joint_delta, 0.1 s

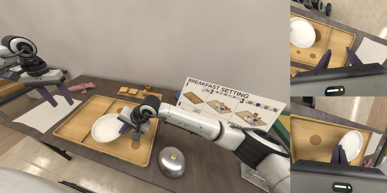R joints 68 0 -81 91 -110 67 -94, 367 213 926, -1 53 -85, -2 84 53, 3. L joints 127 89 -114 99 -88 103 -144, 364 522 1037, 0 0 -100, -45 89 0, 64. Torso joints 397. Base. Head 17 40. Camera 151 25 1375, 73 22 -64, 29 -96 0

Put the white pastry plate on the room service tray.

R487456482437485473482498 L500500500500501500500500 B500500500 E499500
